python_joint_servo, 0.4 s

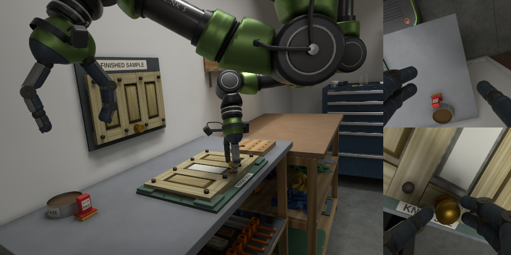R joints -37 -8 94 26 -86 91, 336 -11 51, 14 -20 -97, 55 -80 24, 33, tips 0 -26 146, 12 24 146, -12 25 147. L joints 28 -4 127 -25 -90 -147, 390 440 272, 0 0 -100, 36 93 0, 74, tips 0 46 146, 12 -45 147, -12 -45 146. Torso joints 836. Base. Camera 3 678 320, 56 -81 -19, -83 -55 -9
right.servo_j([-0.646, -0.133, 1.648, 0.453, -1.496, 1.583])
right.gripper.move(0.033)
right.move_thumb(0.000, -0.026, 0.146)
right.move_index(0.012, 0.024, 0.146)
right.move_middle(-0.012, 0.025, 0.147)
left.servo_j([0.491, -0.067, 2.212, -0.437, -1.573, -2.559])
left.gripper.move(0.074)
left.move_thumb(0.000, 0.046, 0.146)
left.move_index(0.012, -0.045, 0.147)
left.move_middle(-0.012, -0.045, 0.146)
torso.move(0.836)
base.move(0.000, 0.000, 0.000)

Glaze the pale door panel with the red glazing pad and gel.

right.servo_j([-0.660, -0.096, 1.611, 0.249, -1.903, 0.588])
left.move_middle(-0.012, -0.045, 0.147)
